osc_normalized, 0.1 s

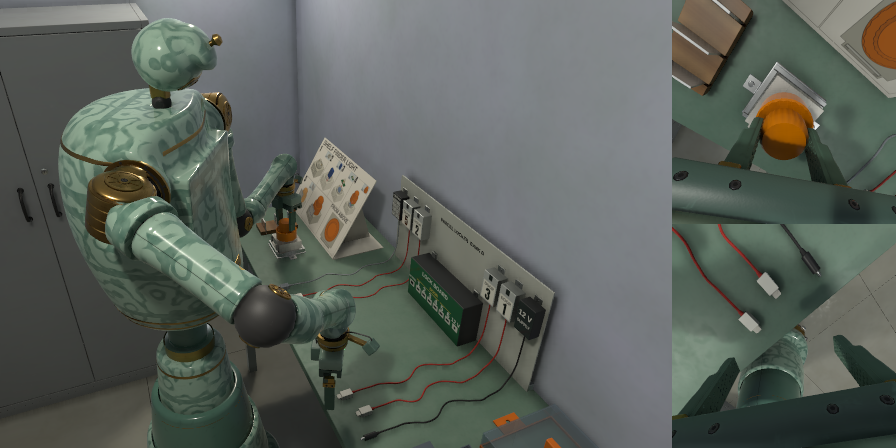R 381 -154 897, 0 0 -100, 0 -100 0, 110. L 162 526 897, 0 -1 -100, 79 -61 1, 48. Base. Camera 450 -973 1780, -7 86 -50, 100 9 1

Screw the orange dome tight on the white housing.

[0.000, 0.000, 0.000, 0.000, 0.000, 0.000, -1.00, -0.006, -0.001, -0.003, 0.002, -0.005, -0.340, 0.22, 0.000, 0.000, 0.000]
